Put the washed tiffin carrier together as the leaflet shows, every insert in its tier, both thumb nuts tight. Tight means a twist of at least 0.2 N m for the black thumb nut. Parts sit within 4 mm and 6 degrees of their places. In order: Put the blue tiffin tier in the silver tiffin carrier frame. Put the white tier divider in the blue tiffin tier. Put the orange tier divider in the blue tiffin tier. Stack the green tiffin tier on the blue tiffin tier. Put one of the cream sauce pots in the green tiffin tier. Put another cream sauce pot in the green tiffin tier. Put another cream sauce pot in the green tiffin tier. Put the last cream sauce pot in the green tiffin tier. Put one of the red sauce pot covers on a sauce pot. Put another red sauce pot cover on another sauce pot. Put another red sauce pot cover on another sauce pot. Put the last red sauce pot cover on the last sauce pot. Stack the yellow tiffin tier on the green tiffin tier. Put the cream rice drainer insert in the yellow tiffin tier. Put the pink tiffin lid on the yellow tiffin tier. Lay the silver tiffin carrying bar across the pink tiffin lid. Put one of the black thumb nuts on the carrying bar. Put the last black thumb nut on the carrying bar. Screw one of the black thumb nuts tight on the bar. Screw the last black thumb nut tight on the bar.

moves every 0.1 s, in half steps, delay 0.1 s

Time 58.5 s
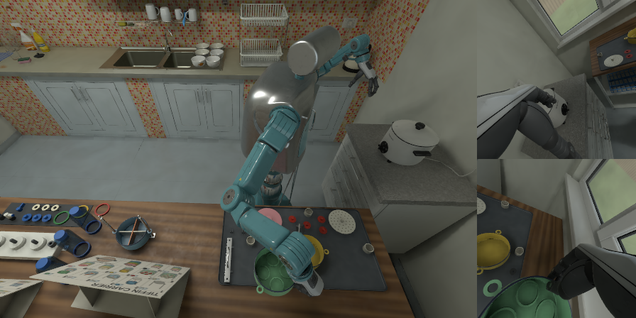C548 R543680290477596519577529443000t515538624i521551625m504552624e499659346 L660646505500600500440500580096t515512623i521394624m504394625e627649571

R500498500
hold
B499500499
Rt501517493m500497499 B496498494
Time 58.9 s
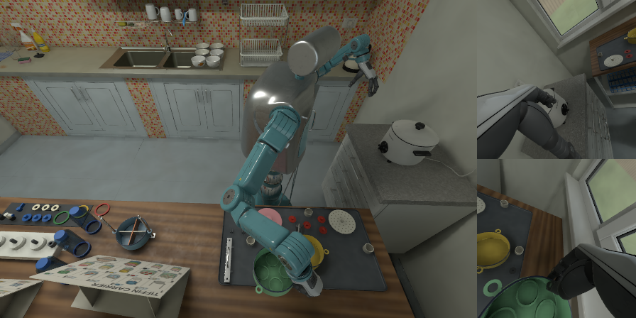C548 R543680290477595519577530443000t515538624i521551625m504552624e499659346 L660646505500600500440500580096t515512623i521394624m504394625e627649571

B491496484
B484493471
B478490460
B472487450
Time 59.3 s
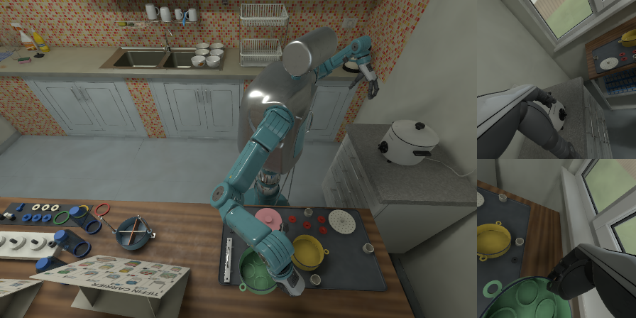C548 R527680291478595520573530438000t514538624i521551625m504553625e490659348 L658646498500600500445500584096t515512623i521394624m504394625e628649567

B467486442
B463485434
B460484429
B458483425
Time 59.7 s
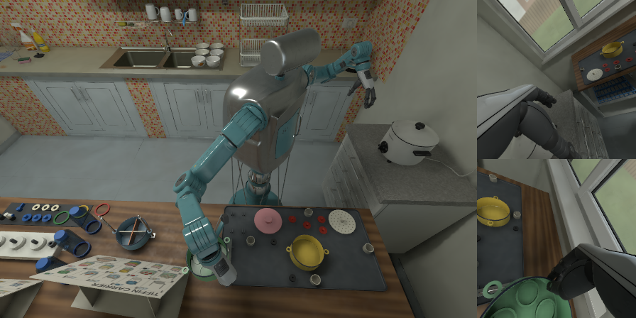C548 R480680300482595524560530426000t514538624i521551625m504553625e456659362 L647646479500600500462500592096t515512623i521394624m504394625e630649554

B457482424
B457483424
R502498501501500503500 B458483426
B460484429
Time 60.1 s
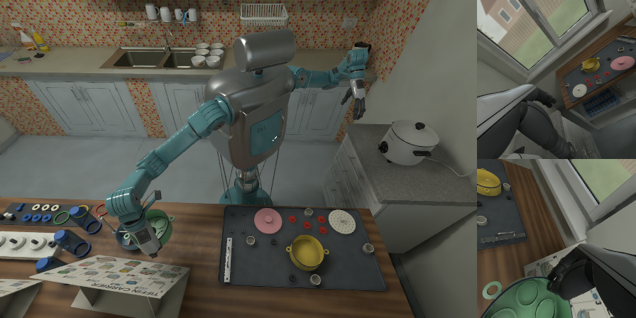C548 R424680323488595527541530414000t514538624i521551625m504553625e416659388 L628646458500600500484500599096t515512623i521394624m504394625e629649535

R502498501 B464485435
B468487443
B473489452
B479491462
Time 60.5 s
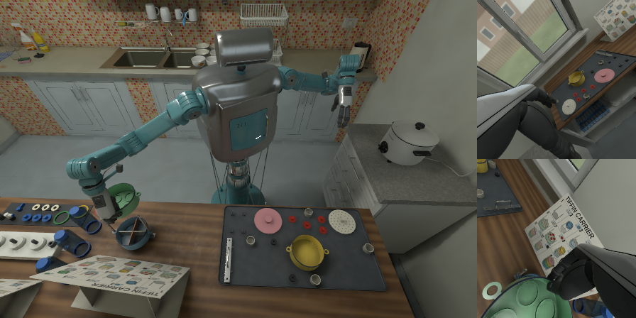C548 R383680351493595529524530408000t514538624i521551625m504553625e386659419 L609646446500600500503500600096t515512623i521394624m504394625e625649519

Rt503517494 B486493473
B492496484
hold
hold
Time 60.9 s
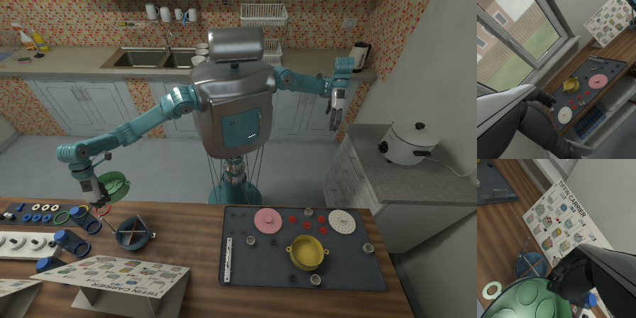C548 R370680364495595530517530406000t514538624i521551625m504553625e376659434 L602646441500600500510500599096t515512623i521394624m504394625e622649513

hold
hold
hold
hold
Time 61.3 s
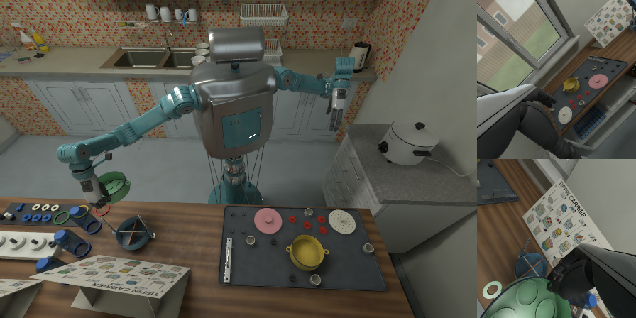C548 R370680363495595530517530406000t514538624i521551625m504553625e376658434 L602646441500600500510500599096t515512623i521394624m504394625e622649513

hold
R510498476502502501500
R522500451504504502500
R531500429504504500500
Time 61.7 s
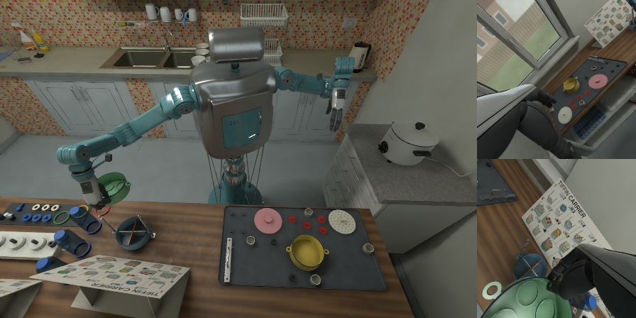C548 R372680361495595531517531406000t514538624i521551625m504553625e376658432 L602646442500600500510500599096t515512623i521394624m504394625e622649513

R536500418504506500500
R538498414504506500500
R537498420504506500500
R530498437
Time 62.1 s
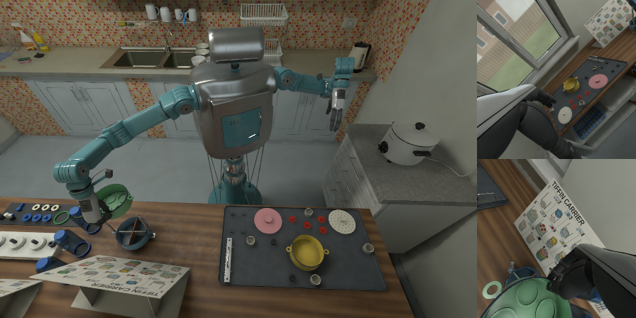C548 R379680344496594535513535407000t514538624i521551625m504553625e375646420 L602646441500600500510500599096t515512623i521394624m504394625e622649513

R521500452500502500500e500400470
R509500474500502500500e500416485
R500498491e501460498
Re501494503
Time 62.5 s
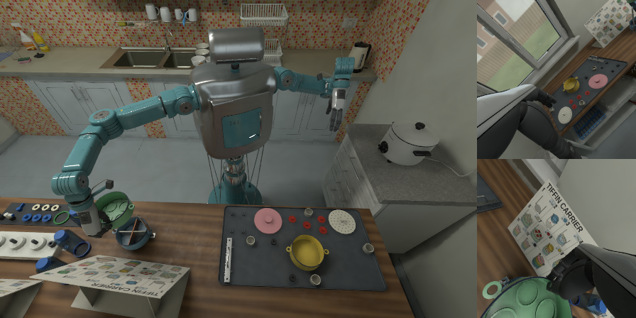C548 R383680336496593536511536407000t514538624i521551625m504553625e375627412 L602646441500600500510500599096t515512623i521394624m504394625e622649513

hold
hold
R502498501500502500500
Re499500502
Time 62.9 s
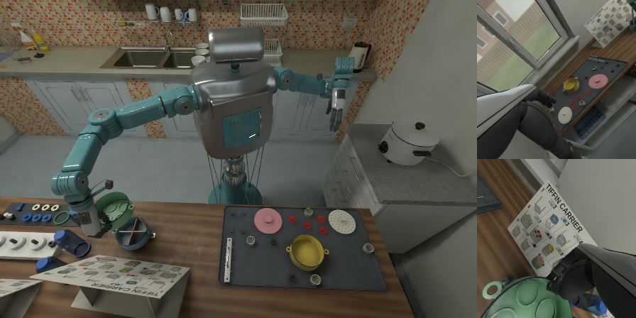C548 R383680336497594535511535407000t514538624i521551625m504553625e375627412 L602646441500600500510500599096t515512623i521394624m504394625e622649513

R499500502
R499500502
hold
R502504501
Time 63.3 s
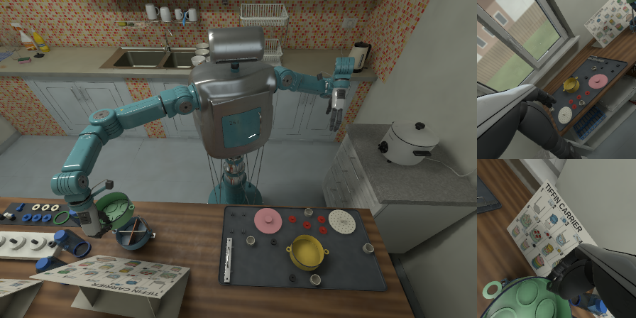C548 R383680336497594535510535407000t514538624i521551625m504553625e375627412 L602646441500600500510500599096t515512623i521394624m504394625e622649513

R502520501500502504500
R501538503499504506500
R499556502e502542505
R500564500e505546498
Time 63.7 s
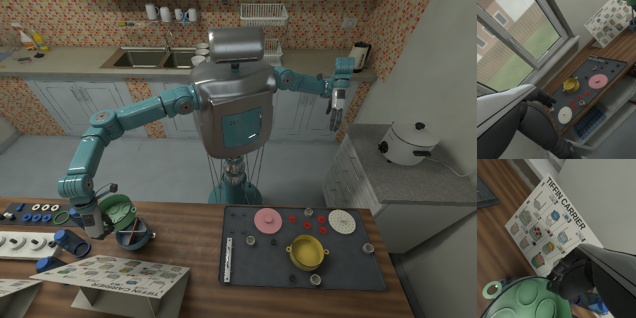C548 R383686336495594535508535407000t514538624i521551625m504553625e375629413 L602646441500600500510500599096t515512623i521394624m504394625e622649513

R501560498e507540499
R502546501
R501522503
hold
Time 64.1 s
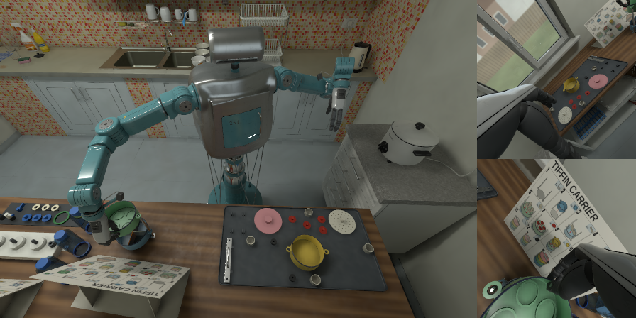C548 R383698336495594535508535407000t514538624i521551625m504553625e376638413 L602646441500600500510500599096t515512623i521394624m504394625e622649513

R500498500
hold
R500500500502500501500
hold
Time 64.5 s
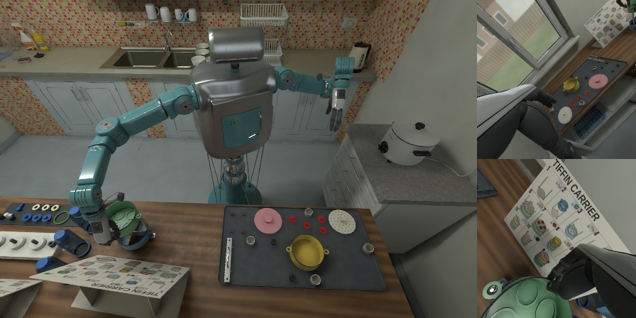C548 R383698336495594535508535407000t514538624i521551625m504553625e376638413 L602646441500600500510500599096t515512623i521394624m504394625e622649513

hold
R500504500
R500508500501502503500
R499512502
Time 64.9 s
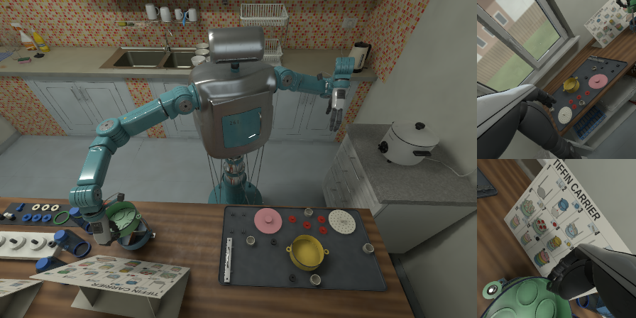C548 R383699335494593535507535407000t514538624i521551625m504553625e377639412 L602646441500600500510500599096t515512623i521394624m504394625e622649513

R500512500
hold
hold
hold
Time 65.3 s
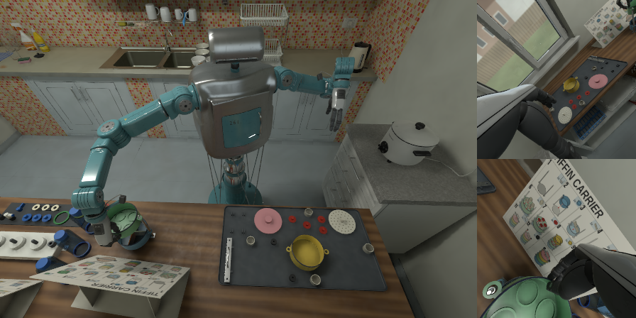C548 R383700335494593535506535407000t514538624i521551625m504553625e377640412 L602646441500600500510500599096t515512623i521394624m504394625e622649513

R499524502
R499548502t503518493i499488495
R499564502
R499564502
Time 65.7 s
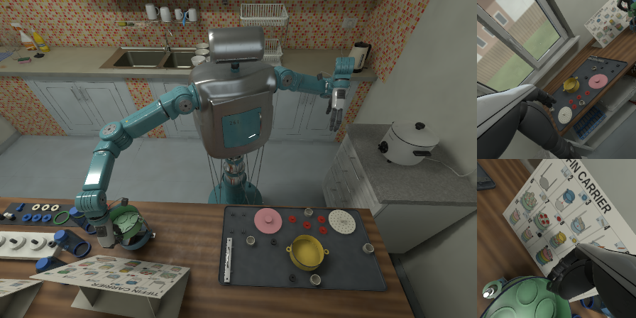C548 R383707336494593535506536407000t515538624i522551625m504553625e378643412 L602646441500600500510500599096t515512623i521394624m504394625e622649513

R501558503
R502550501
R500536500
R500522500
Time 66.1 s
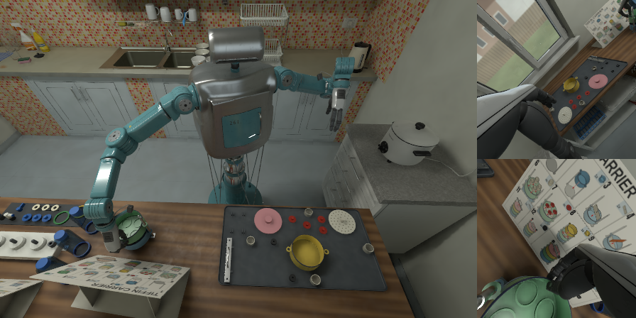C548 R383719336494593535506536407000t515538624i523550625m504553625e381650412 L602646441500600500510500599096t515512623i521394624m504394625e622649513

hold
hold
Rt503518493i497488494
R500502500
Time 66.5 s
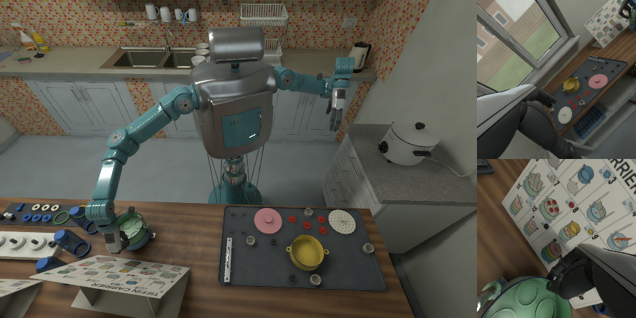C548 R383720336494593535506535407000t515538624i522550625m504553625e382652411 L602646441500600500510500599096t515512623i521394624m504394625e622649513

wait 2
R499502502501500498500t502509497i499494498m500498499
Rt501500500i501500500m500499500
Rt500499500i500501500m500501500
R500502500t500499500i500502500m500502500
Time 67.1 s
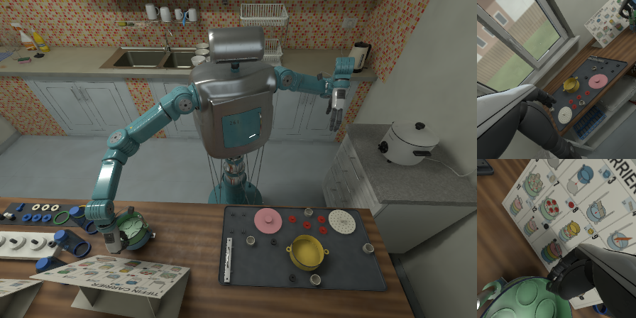C548 R383720336495594535507535407001t515536624i523551625m504553625e382652411 L602646441500600500510500599096t515512623i521394624m504394625e622649513

Rt500499500i500502500m500503500
Rt500498500i500503500m500504500
Rt500492500i500512500m500509501
Rt500494500i499511500m500508501
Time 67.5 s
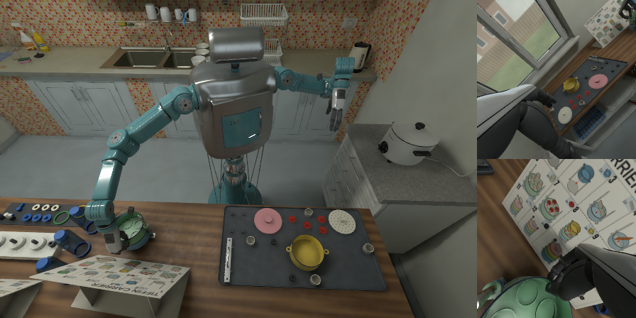C548 R383721336495593535507536407005t515534624i523553625m504556624e382652411 L602646441500600500510500599096t515512623i521394624m504394625e622649513

Rt500497500
Rm500503500
hold
hold
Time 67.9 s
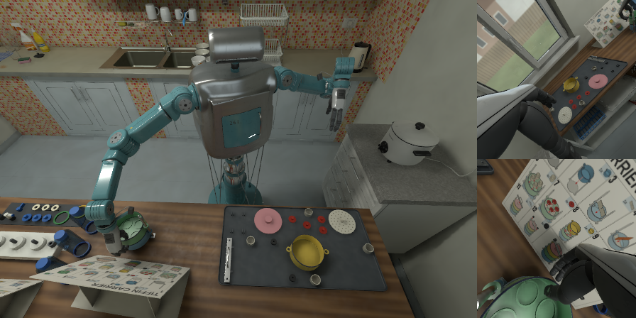C548 R383721336495593535506536407020t515529624i522564625m504564625e382652411 L602646441500600500510500599096t515512623i521394624m504394625e622649513

R500488500
R502466501
R512454503496506500500
R534456508488514501500
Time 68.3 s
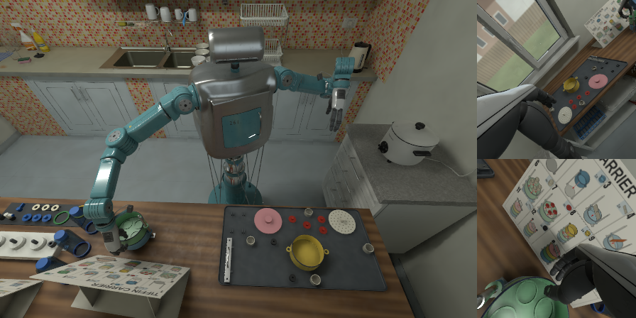C548 R383715336495594534505535406020t515529624i522564625m504565625e379648412 L602646441500600500510500599096t515512623i521394624m504394625e622649513

R555474513483522499500
R569494517479526497500
R573508519480528496500
R573512519480530496500
